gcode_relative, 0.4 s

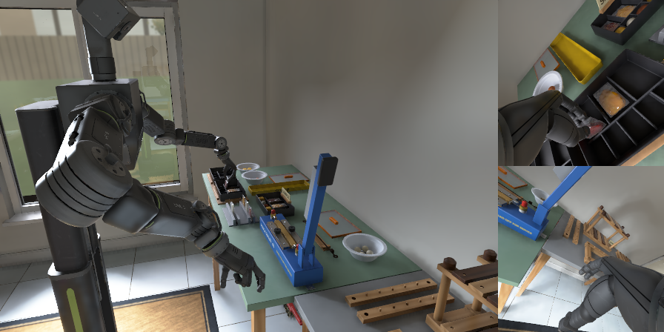R 345 -358 142, 0 0 -100, 94 -34 0, 74, tips 13 -4 105, 20 83 106, 6 83 105, -9 34 55, -18 33 50. L 478 558 65, -31 7 -95, -95 -2 30, 1, tips 13 -33 103, 20 -45 105, 5 -47 104, -8 -34 51, -18 -34 46. Base. Camera 218 -972 652, 23 92 -32, 97 -25 -2

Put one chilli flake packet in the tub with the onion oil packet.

T1 G91 G1 X0.0 Y0.0 Z0.0 A0.0 B0.0 C0.0 S74.4
T2 G91 G1 X1.6 Y0.0 Z-0.2 A0.3 B-0.6 C-0.1 S0.2
